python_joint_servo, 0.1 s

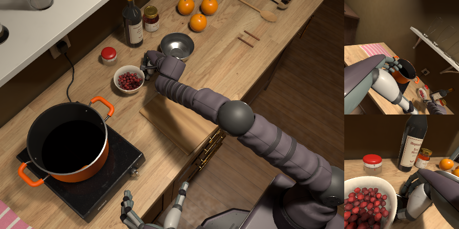R joints -25 68 -44 73 -9 6 71, 838 -248 1, 32 23 -92, 71 -70 7, 8, tips 16 24 122, 16 60 123, 7 35 80, -9 32 70, -22 32 63. L joints 22 -51 30 138 20 23 65, 405 174 406, 64 -67 -38, -66 -73 16, 114, tips 15 24 137, 21 -109 141, 4 -109 141, -13 -110 136, -28 -111 118. Torso joints 535. Camera 272 324 1190, 26 -37 -89, -78 -63 3
right.servo_j([-0.429, 1.185, -0.776, 1.277, -0.149, 0.108, 1.243])
right.gripper.move(0.008)
right.move_thumb(0.016, 0.024, 0.122)
right.move_index(0.016, 0.060, 0.123)
right.move_middle(0.007, 0.035, 0.080)
right.move_ring(-0.009, 0.032, 0.070)
right.move_little(-0.022, 0.032, 0.063)
left.servo_j([0.377, -0.890, 0.525, 2.410, 0.351, 0.405, 1.129])
left.gripper.move(0.114)
left.move_thumb(0.015, 0.024, 0.137)
left.move_index(0.021, -0.109, 0.141)
left.move_middle(0.004, -0.109, 0.141)
left.move_ring(-0.013, -0.110, 0.136)
left.move_little(-0.028, -0.111, 0.118)
torso.move(0.535)

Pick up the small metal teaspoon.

right.servo_j([-0.429, 1.184, -0.776, 1.278, -0.149, 0.108, 1.242])
right.move_thumb(0.016, 0.024, 0.121)
